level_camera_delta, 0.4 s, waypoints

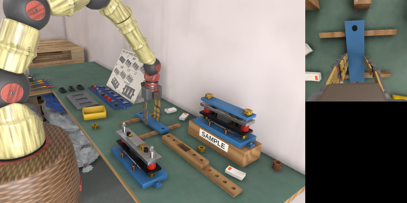R 4 537 1056, 0 100 0, -83 1 -56, 55. Base. Camera 570, 1 38 92, 100 -2 0

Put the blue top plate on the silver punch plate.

R488411437500500500488
